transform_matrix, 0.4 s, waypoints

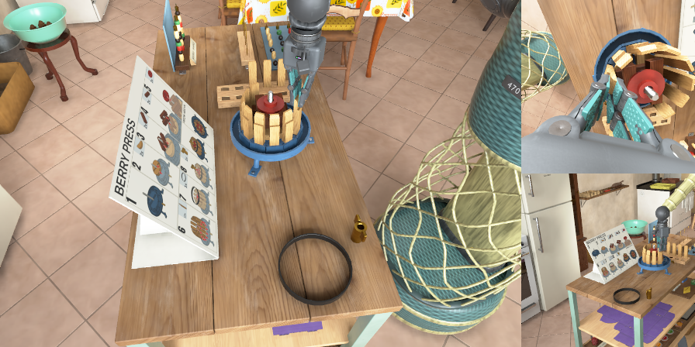R 603 -214 188, 1 -1 -100, 74 -67 1, 8. Base. Camera 908 414 726, -19 -61 -77, -95 32 -1
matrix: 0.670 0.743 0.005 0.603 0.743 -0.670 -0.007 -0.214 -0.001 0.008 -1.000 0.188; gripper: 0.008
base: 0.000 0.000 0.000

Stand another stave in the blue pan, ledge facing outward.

matrix: 0.659 0.752 0.006 0.604 0.752 -0.659 -0.003 -0.214 0.002 0.007 -1.000 0.178; gripper: 0.000
